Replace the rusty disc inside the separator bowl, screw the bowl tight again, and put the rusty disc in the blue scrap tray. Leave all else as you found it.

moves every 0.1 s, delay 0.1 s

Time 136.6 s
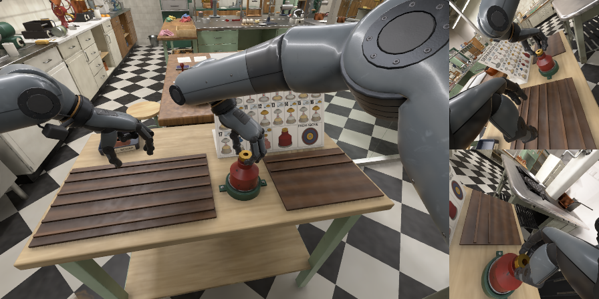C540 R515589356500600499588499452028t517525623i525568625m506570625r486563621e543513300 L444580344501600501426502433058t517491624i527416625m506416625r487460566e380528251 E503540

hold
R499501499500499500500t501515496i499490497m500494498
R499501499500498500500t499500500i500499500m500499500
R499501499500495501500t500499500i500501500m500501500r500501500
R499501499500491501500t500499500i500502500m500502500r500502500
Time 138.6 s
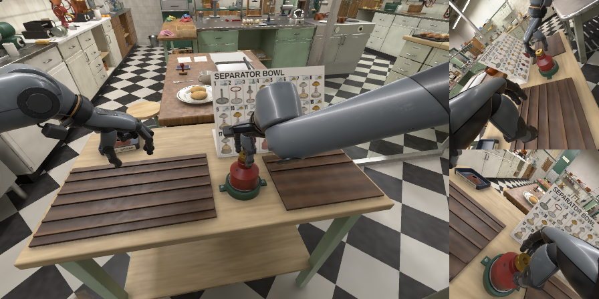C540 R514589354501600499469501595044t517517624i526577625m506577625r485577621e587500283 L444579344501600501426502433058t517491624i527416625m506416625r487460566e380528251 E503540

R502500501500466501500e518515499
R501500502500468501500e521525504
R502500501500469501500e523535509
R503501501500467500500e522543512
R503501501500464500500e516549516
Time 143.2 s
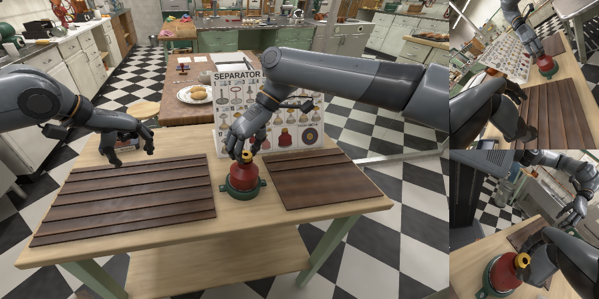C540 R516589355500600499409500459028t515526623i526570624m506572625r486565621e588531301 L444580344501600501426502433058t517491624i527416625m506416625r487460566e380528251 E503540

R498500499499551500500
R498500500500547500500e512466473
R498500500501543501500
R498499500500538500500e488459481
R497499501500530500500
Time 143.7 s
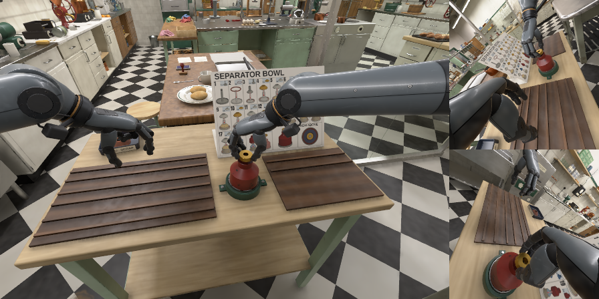C540 R515589354500600499411500545028t515526623i526570624m506572625r486565621e598514287 L444579344501600501426502433058t517491624i527416625m506416625r487460566e380528252 E503540

R497500501500525500500e471461488
R498499501500524500500
R498499501500525499500t508536485i498478493e469471490
R498499501500526499500e489491497
R498499501500527500500e506507505
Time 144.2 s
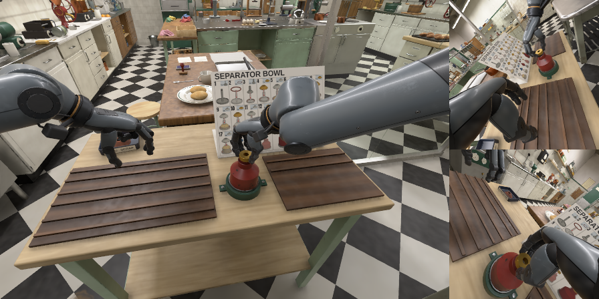C540 R515589354500600499442501582028t514526623i526569624m506572625r486565621e585495280 L444580344501600501426502433058t517491624i527416625m506416625r487460566e380528251 E503540

R499499502500527500500e511514510
R499499502500533500500t508534486i498479493e503514513
R498499502500543500500
R498499502500549499500
R498499503499551499500e454492514
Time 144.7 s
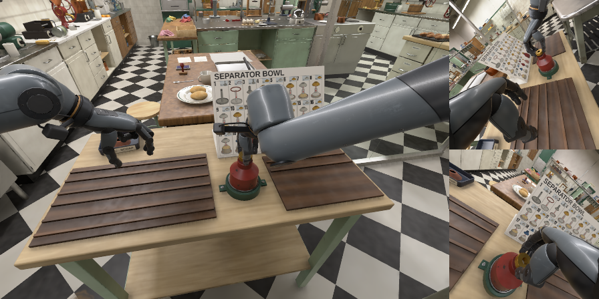C540 R514590354499600499505501600028t516526623i526569625m506572625r486565621e584499284 L444580344501600501426502433058t517491624i527416625m506416625r487460566e380528251 E503540

R499499503499551499500
R499499503500551499500
R500499503500552499500t507533487i498480494m500488496e455508514
R500499502499552499500
R500499502499552499500e460515513
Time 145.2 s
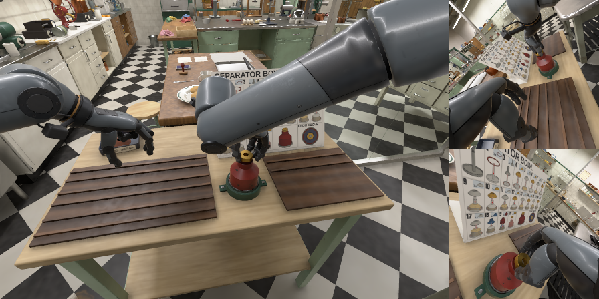C540 R515589355499600500585501553029t517526623i526570625m506571625r486565621e561499292 L444579344501600501426502433058t517491624i527416625m506416625r487460566e380528252 E503540

R500499502499551500500e464518512
R500499501499548500500
R501499501499542500500
R501499501499534500500
R500499500499524500500e491512506
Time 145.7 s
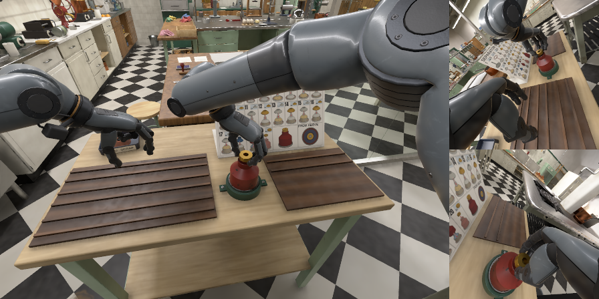C540 R515589356500600500595500469029t518526623i526570625m506572625r486565621e545509298 L444580344501600501426502433058t517491624i527416625m506416625r487460566e380528251 E503540

R500500500499514500500t505532487
R500500500499506501500
R500499500500502501500
Rt504530489i498481494
Rt503523493i499485496m500491497
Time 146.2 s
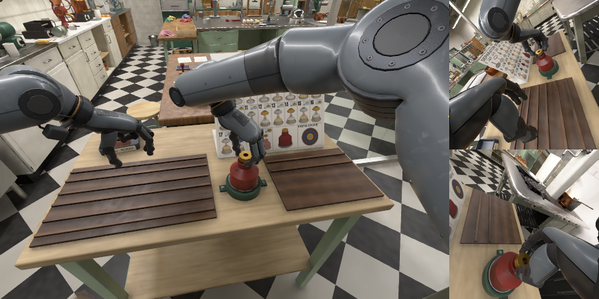C540 R515590356500600499588500452029t517526623i526570625m506572625r486565621e542513300 L444580344501600501426502433058t517491624i527416625m506416625r487460566e380528251 E503540

hold
hold
R500499500t504524492
Rt504526491i499484495m500490497
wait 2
R500499500500499500500t502514496i499492498m500495498
R500499500500497500500t501500500i500500501m500499500
R500499500500494500500t500499500i500501500m500501500r500501500
R500499500500489500500t500498500i500501500m500502500r500502500
R499499500500480500500t500498500i500501500m500502500r500503500
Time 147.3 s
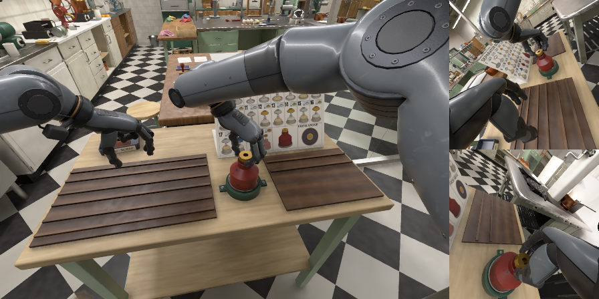C540 R515590356500600499590500456032t518524623i526572625m506573625r486565621e543512300 L444580344501600501426502433058t517491624i527416625m506416625r487460566e380528251 E503540

R499500500500471501500t500498500i500502500m500503500r500504500e508484491
R499499499501461501500t499493500i501506500m500506500r499510500
R499499498501453500500
R499499498501450500500i500503499m500502499e527477484
R500500498500450501500t500499500m500498499
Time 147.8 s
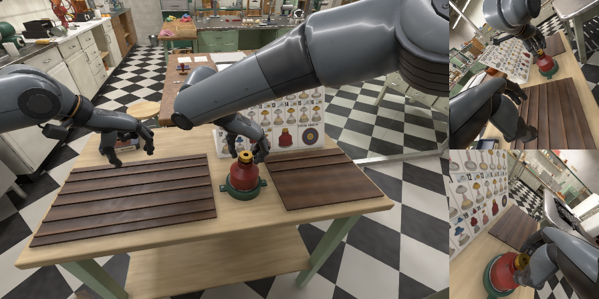C540 R515589356500600499599500517044t517518623i526577625m506579625r485575621e550503295 L444580344501600501426502433058t517491624i527416625m506416625r487460566e380528251 E503540

R500500498500449501500i500499500m500498500e537483484
R500500499501449501500
R501500498501450501500
R501501498500450501500e547501487
R501501499500449501500
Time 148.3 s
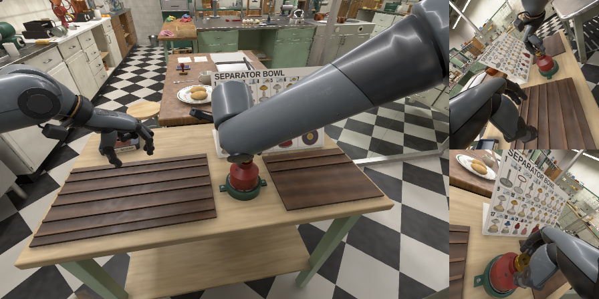C540 R514589355500600499542501591044t517517623i526577625m506578625r485577621e570496287 L444580344501600501426502433058t517491624i527416625m506416625r487460566e380528251 E503540

R501500499500450501500
R503500500500455501500e541519493
R503500500500461502500
R503500501500464502500
R502500501500467501500
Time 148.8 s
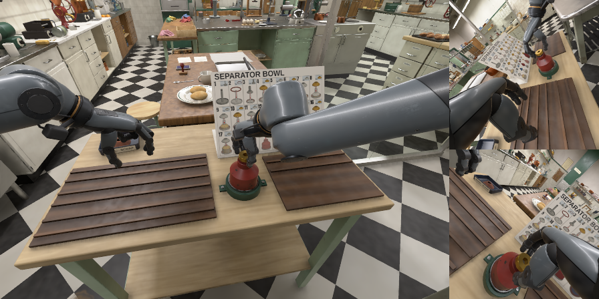C540 R514589354500600499456501590044t517517623i526577625m506578625r485577621e591502283 L444580344501600501426502433058t517491624i527416625m506416625r487460566e380528251 E503540

R501500501500470500500e516520505
R501500501500471500500e523536511
R502501501500468500500e524548514
R503501500500463500500e518553517
R503500500500459500500e507551520
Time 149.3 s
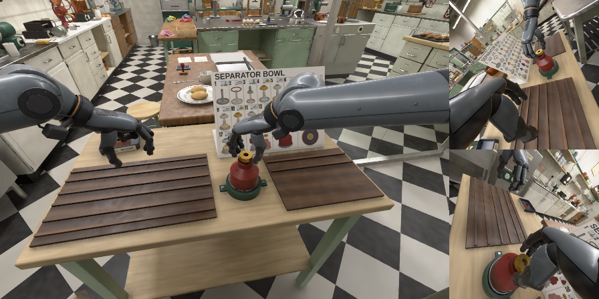C540 R515589354500600499413500549044t517517623i526577625m506578625r485577621e601517286 L444580344501600501426502433058t517491624i527416625m506416625r487460566e380528251 E503540

R502500501500454500500
R501501501500451500500
R500500501500449501500
R500501501499448500500e458515528
R500501501500448499500
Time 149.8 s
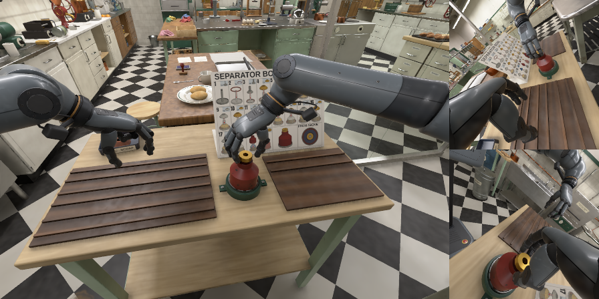C540 R516589355499600500406499465044t517517623i526577625m506577625r485577621e595538299 L444580344501600501426502433058t517491624i527416625m506416625r487460566e380528251 E503540

R499500501500448499500e448506522
R499501501500449499500e447501517
R500500502501450499500
R499500501501453498500e454488506
R499500500501456498500e455468499
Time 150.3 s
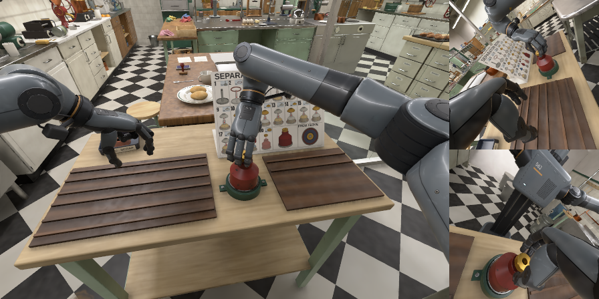C540 R516589355497600499475498403044t517517623i526577625m506577625r485577621e569541309 L444580344501600501426502433058t517491624i527416625m506416625r487460566e380528251 E503540

R500498501502459498500e460463494
R500497502502463499500e470473493
R500498501501470499500
R501499501500479499500e491492497
R501500501500488499500
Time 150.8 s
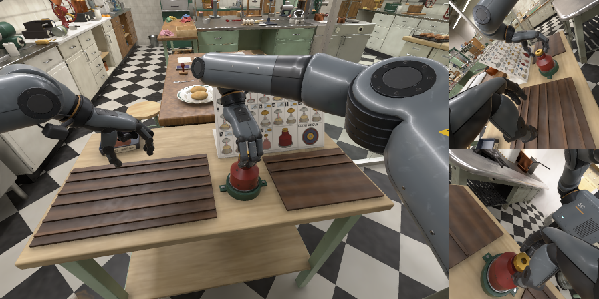C540 R515589356499600499545499411044t517517623i526577625m506577625r485577621e552528308 L444580344501600501426502433058t517491624i527416625m506416625r487460566e380528252 E503540

hold
hold
R500500500501500500500
R500500500
hold
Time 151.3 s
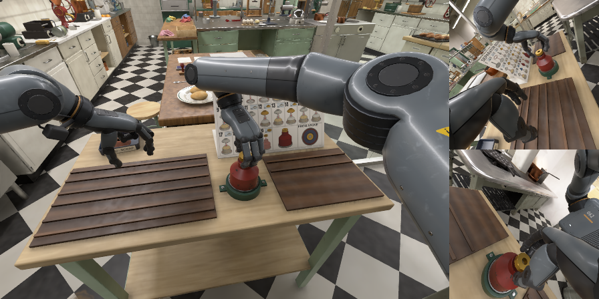C540 R515590356499600499555499416044t517517623i526577625m506577625r485577621e551527307 L444580344501600501426502433058t517491624i527416625m506416625r487460566e380528251 E503540

Rt500501501i500498500m500498500r500498500
R500500499500501500500t500507501i499492500m500492500r501493500
R500500499500502500500t500512500i499489500m500488500r501488500
R500500500500505500500t500509498i500495499m500497499r501493500
R501500500500510500500t502521494i499489497m500495498r500496500
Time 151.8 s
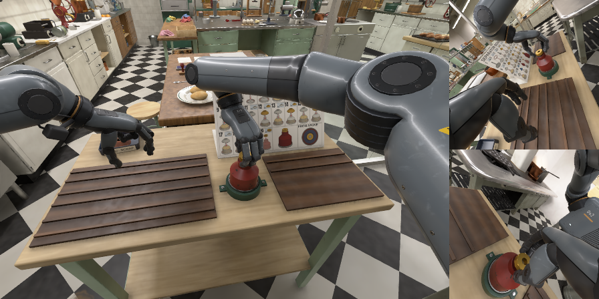C540 R515590356499600499554499416033t517522624i526571625m506572625r485571621e551526307 L444580344501600501426502433058t517491624i527416625m506416625r487460566e380528251 E503540

R500501500500518500500t504534487i499481494m500490496
R501500500500527500500t505537485i498479493m500488496
R501499499500537500500t504530489i498481494r500499500e511499500
R501499498500546500500t504526491i499483495r500498500
R501500498499550500500t506530489i498481494e538500498
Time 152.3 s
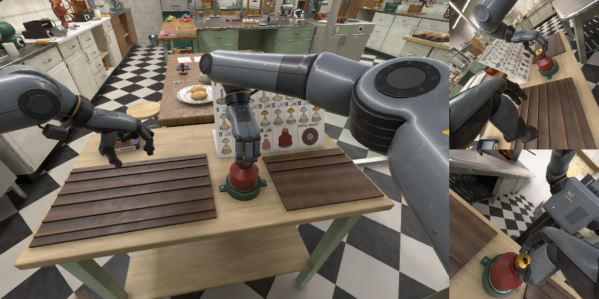C540 R516590356500600499514499401029t515526623i526569624m506572625r486567621e554527307 L444580344501600501426502433058t517491624i527416625m506416625r487460566e380528251 E503540

R501500498499551500500t506533488i498480494m500487496e553507496
R500500498499551500500t506536485i498478493m500486496e561514492
R500500498500551500500t507538484i498477492m500485495e560509485
R500500498500551500500e555504479
R499499499500552500500
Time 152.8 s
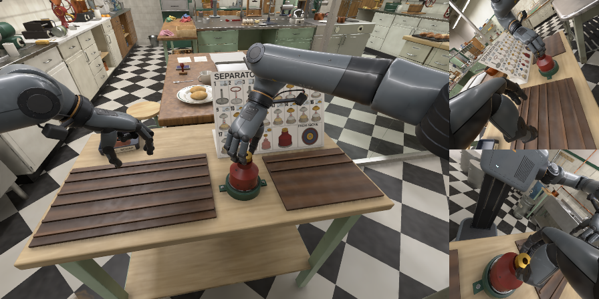C540 R516590355500600499427499432028t515526623i526569624m506572625r486565621e581530304 L444580344501600501426502433058t517491624i527416625m506416625r487460566e380528251 E503540

R499499499500551500500
R499500499500551500500e527473471
R499499499500547500500
R499499500500542500500e503463477
R499499500500538500500
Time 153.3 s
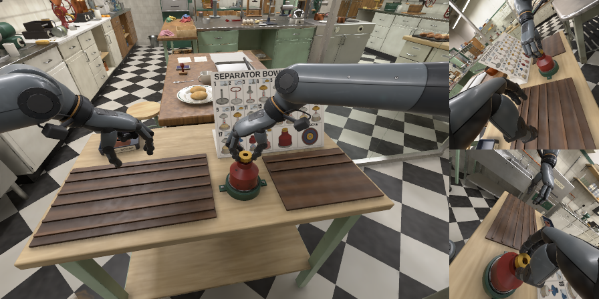C540 R515590354500600499402500520028t516526623i526569624m506572625r486565621e599521290 L444580344501600501426502433058t517491624i527416625m506416625r487460566e380528251 E503540

R499499500500532499500
R498499500500528499500e473459486
R499499501501526499500
R499499500501525499500e472470490
R499499500500526499500t508537484i498478492m500486495e492492497
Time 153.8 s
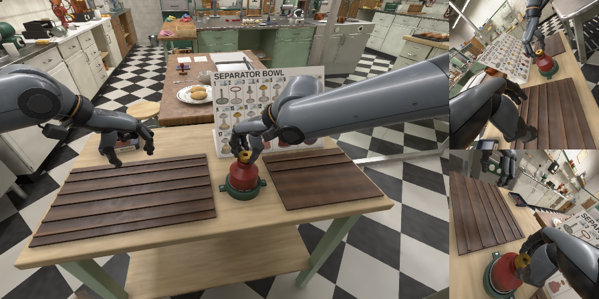C540 R515590354499600498431500572028t515526623i526569624m506572625r486565621e588499281 L444580344501600501426502433058t517491624i527416625m506416625r487460566e380528251 E503540

R499499501500528499500e506507504
R500499501501528499500e507512508
R499499501500533499500
R499499501500543499500
R499499502500550499500e461490512
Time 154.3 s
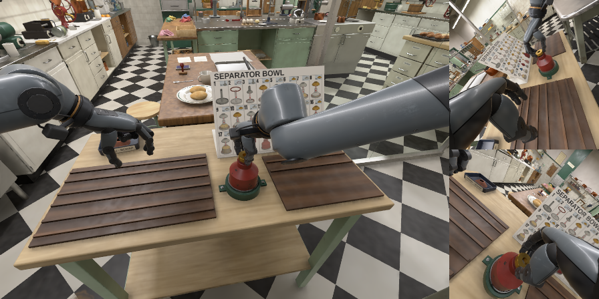C540 R514590354499600498477501597028t517526623i526569624m506572624r486565621e587500283 L444580344501600501426502433058t517491624i527416625m506416625r487460566e379528251 E503540

R499498502500551498500
R499498502499552498500e450496513
R500499502499551498500
R500498502500551498500
R500498502499551498500e458513515
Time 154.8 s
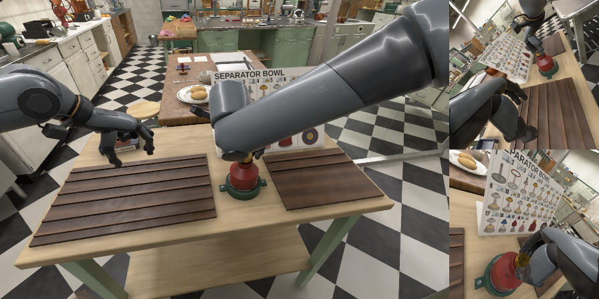C540 R514590355498600499566502575028t517526623i526569624m506572624r486565621e565497290 L444579344501600501426502433058t517491624i527416625m506416625r487460566e380528251 E503540

R500498502499552499500
R501498501499552499500e463519513
R501498501499548499500
R501498501499542499500
R501498500499533499500
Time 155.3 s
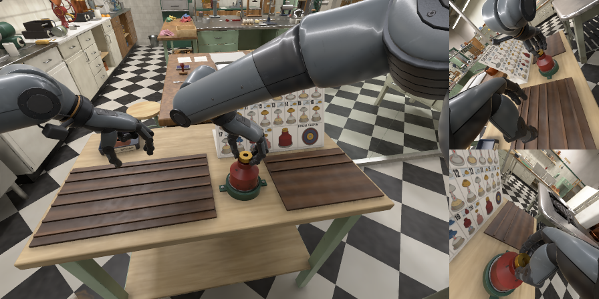C540 R515590356499600499599501489028t517526623i526569624m506572624r486565621e546506297 L444580344501600501426502433058t517491624i527416625m506416625r487460566e380528251 E503540

R500499500499524499500
R500499500499515500500
Rt506534486i498479493m500487496
Rt506530489i498481494m500488496
Rt505526491i499484495m500489497
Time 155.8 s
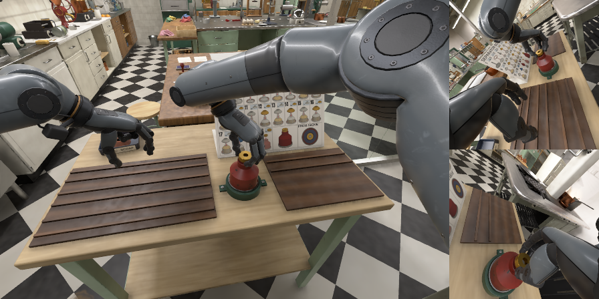C540 R515590356499600499588500452028t517526623i526569624m506572624r486565621e543513300 L444580344501600501426502433058t517491624i527416625m506416625r487460566e380528251 E503540

hold
Rt502514497i499491498m500494499
R500499500500499500500t499500500i500499500m500499500e496497498
R500499500500496500500t500499500i500501500m500501500r500501500e497496497
R499499500500492500500t500499500i500501500m500502500r500502500
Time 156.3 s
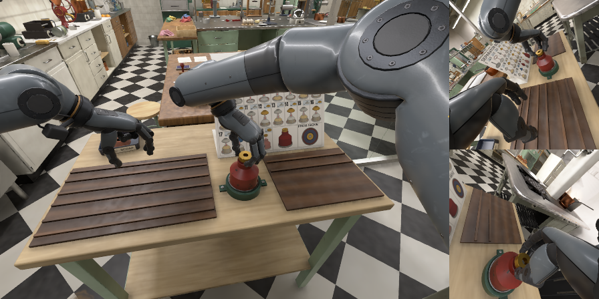C540 R515590356499600499588500453030t517524623i526570625m506572625r486565621e542513300 L444580344501600501426502433058t517491624i527416625m506416625r487460566e380528251 E503540

R499499500500484500500t500499500i500501500r500503500
R499500500501475500500t500498500i500502500m500503500r500504500
R499500499501466500500t500491500i501507500m500506500r499510500
R499499499501457501500t500493500e517476487
R500499499500451501500i500503500m500502499
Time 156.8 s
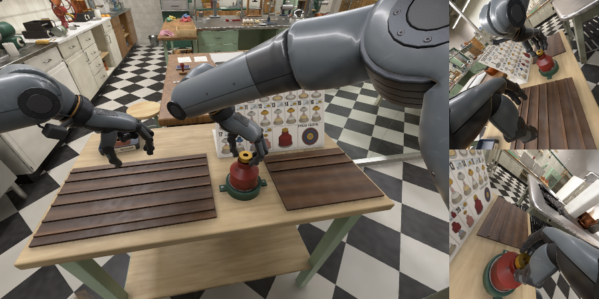C540 R515590356500600499599500489038t517521623i526574625m506577625r485570621e545507297 L444580344501600501426502433058t517491624i527416625m506416625r487460566e380528251 E503540

R500500498500450500500t500499500i500499500m500499499
R500500498501449500500m500498500r500501500e534481483
R500500499501449501500m500498500
R501500498500450501500e543491485
R501500498500450501500
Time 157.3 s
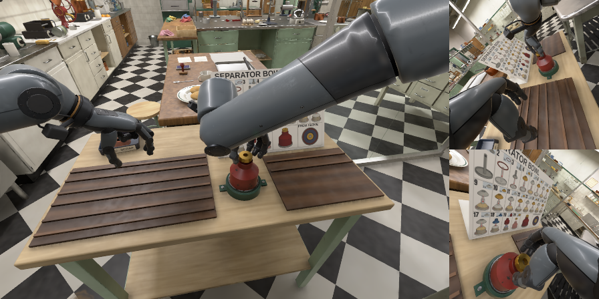C540 R514590355500600499566501575045t517516623i526577625m506578625r485577621e562496289 L444580344501600501426502433058t517491624i527416625m506416625r487460566e380528251 E503540

R501500498500449501500e547503487
R502501499500449502500e552515491
R502501499500453502500
R503501500501458501500
R503500501500462501500
